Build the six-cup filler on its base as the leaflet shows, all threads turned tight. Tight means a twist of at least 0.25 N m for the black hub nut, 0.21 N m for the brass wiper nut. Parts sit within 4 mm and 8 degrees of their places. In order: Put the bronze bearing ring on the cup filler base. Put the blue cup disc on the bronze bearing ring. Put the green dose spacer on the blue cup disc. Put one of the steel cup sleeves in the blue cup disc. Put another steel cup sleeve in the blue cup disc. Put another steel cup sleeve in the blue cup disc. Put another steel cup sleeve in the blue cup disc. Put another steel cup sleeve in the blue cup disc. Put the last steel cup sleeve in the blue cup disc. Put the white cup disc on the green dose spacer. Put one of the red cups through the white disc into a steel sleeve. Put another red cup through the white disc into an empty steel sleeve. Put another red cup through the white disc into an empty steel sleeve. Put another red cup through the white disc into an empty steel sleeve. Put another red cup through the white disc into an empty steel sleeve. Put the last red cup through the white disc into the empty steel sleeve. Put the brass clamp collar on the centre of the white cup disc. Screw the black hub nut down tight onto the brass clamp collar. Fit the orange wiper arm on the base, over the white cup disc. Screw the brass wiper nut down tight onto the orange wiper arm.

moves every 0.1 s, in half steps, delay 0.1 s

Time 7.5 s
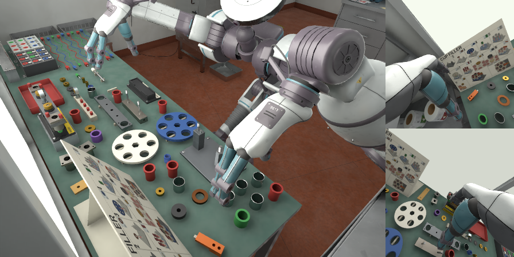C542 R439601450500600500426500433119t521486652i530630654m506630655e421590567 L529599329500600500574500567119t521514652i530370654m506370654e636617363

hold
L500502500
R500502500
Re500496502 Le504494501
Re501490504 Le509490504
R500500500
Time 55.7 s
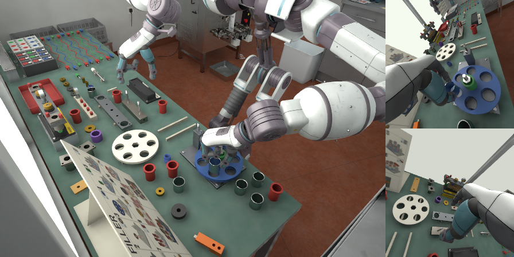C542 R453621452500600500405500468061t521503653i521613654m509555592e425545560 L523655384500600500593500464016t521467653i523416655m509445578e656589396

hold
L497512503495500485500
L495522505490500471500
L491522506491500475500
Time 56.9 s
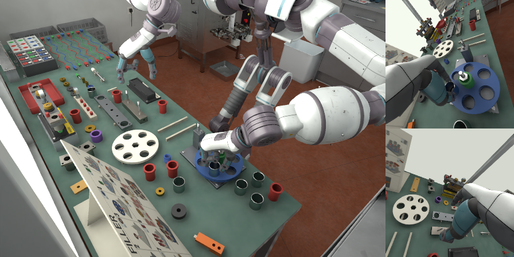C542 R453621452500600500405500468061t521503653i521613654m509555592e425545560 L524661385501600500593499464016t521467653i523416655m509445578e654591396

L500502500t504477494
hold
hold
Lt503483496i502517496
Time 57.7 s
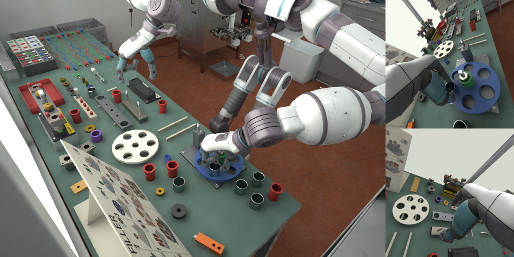C542 R453621452500600500405500468061t521503653i521613654m509555592e425545560 L524661384501600500593499464019t521469653i523414655m509445578e655591396

L500492500i500500499
L500466500t501503500i500498500
L493444497500498500500t500506500i499495500m500501504
L460450484500488500500m500501507
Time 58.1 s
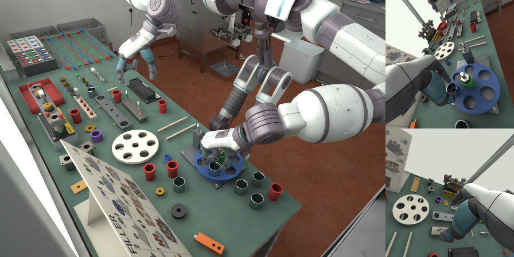C542 R453621452500600500405500468061t521503653i521613654m509555592e425545560 L524656384501600500593499464022t522471653i523412655m509445578e655590396

L422474470500480500500t500503500i499498500m500499509e438524476
L401498460500476500500m500500508e418534472
L399508458500476500500m500500507e415536475
L413516467498480500500m500501505e424532481
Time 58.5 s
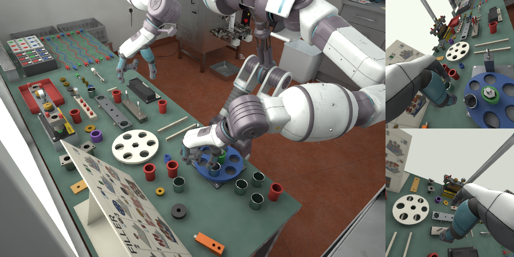C542 R453621452500600500405500468061t521503653i521613654m509555592e425545560 L507651378501600501598499478027t521475653i522409655m509445588e644594392

L433518473498482502500m500500503e442522488
L462520484498488502500
L484520493497494503500
L496516499
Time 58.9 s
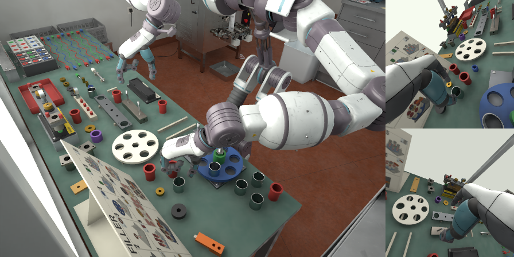C542 R453621452500600500405500468061t521503653i521613654m509555592e425545560 L495655373500600501599500489027t521475653i522409655m509446592e631600389

L500512498
L500506500500500500500
hold
hold
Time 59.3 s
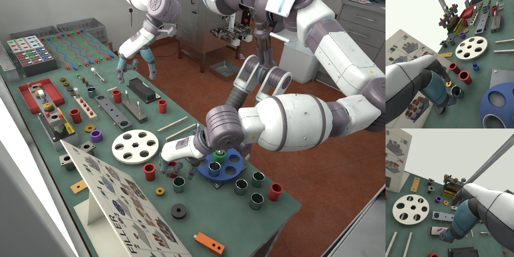C542 R453621452500600500405500468061t521503653i521613654m509555592e425545560 L494657373500600500599500489027t521475653i522409655m509446592e631601389

hold
L500524500t500501500i500499500
L498546502t500502500i500498500
L498546502
L500530500
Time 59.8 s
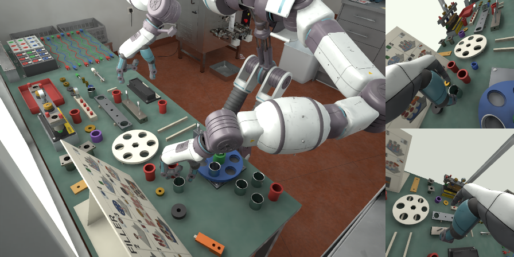C542 R453621452500600500405500468061t521503653i521613654m509555592e425545560 L494662373500600500599500489028t521475653i522408655m509446592e631602389

L500520500
L500514500
L500506500
hold
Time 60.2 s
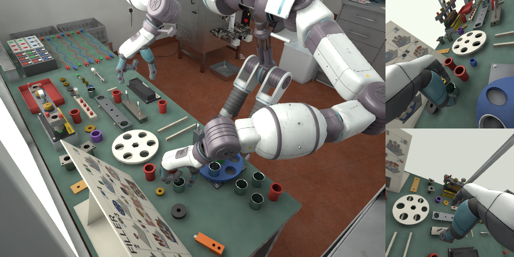C542 R453621452500600500405500468061t521503653i521613654m509555592e425545560 L494667373500600500599500489030t521477653i522407655m509446592e630604390

hold
Lt500495500i500503500
L500500500t500494500i500505500
Lt500494500i500505500
Lt500495500i500505500
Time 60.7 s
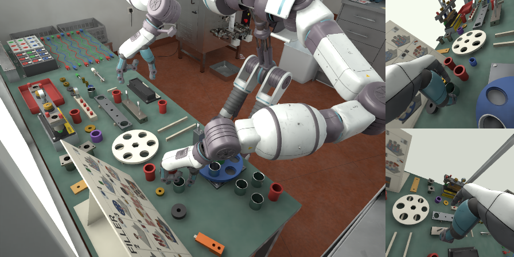C542 R453621452500600500405500468061t521503653i521613654m509555592e425545560 L494667373500600500599500489025t521473653i522410655m509446592e630604390

Lt500496500i501505500
Lt500496500i501505500
Lt500497499
Lt501488497i501512497m500500498
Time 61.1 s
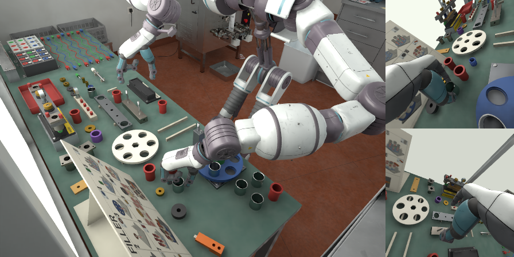C542 R453621452500600500405500468061t521503653i521613654m509555592e425545560 L494667373500600500599500489019t521469654i523414655m509446592e630604390

Lt502479494i503520494m500501496
Lt502477493i503522493
L500484502500502500500t502476493i504523493m500500496
L503456503500508500500t502477494m500500496
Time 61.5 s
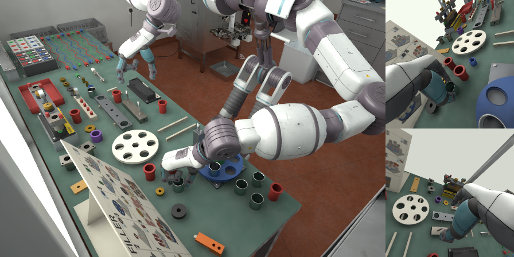C542 R453621452500600500405500468061t521503653i521613654m509555592e425545560 L494667373500600500599500489016t522467653i523416654m509446589e630604390

L510430510500512500500m500500496
L523416522500516500500m500500496
L536416533500518500500e531462500
L546424545502518500500m500500496e540460504
